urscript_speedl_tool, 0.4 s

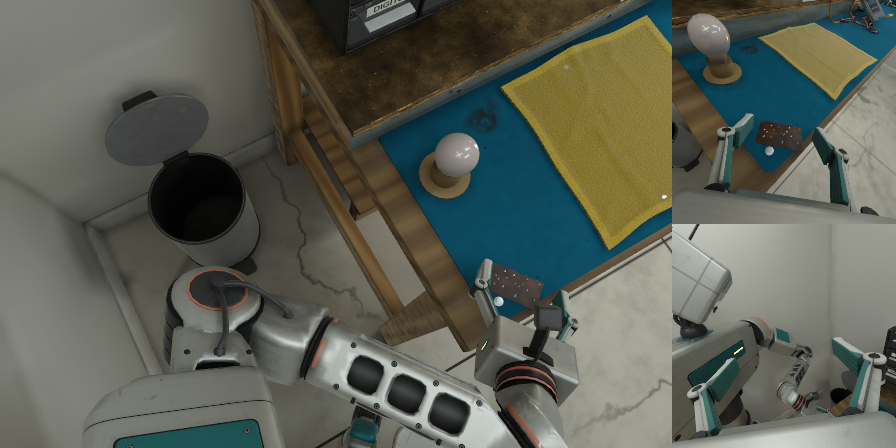R 424 222 -22, -100 8 -5, -6 -7 100, 144. L 281 709 116, 30 64 70, 92 0 -39, 99. Camera 1602, 3 96 28, 100 -3 0

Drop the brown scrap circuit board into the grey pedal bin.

speedl(in_tool([0.000, 0.000, 0.000, 0.00, 0.00, 0.00]), a=5) # right
rq_move(0) # right
speedl(in_tool([-0.018, 0.001, 0.015, -0.01, -0.02, -0.01]), a=5) # left
rq_move(81) # left
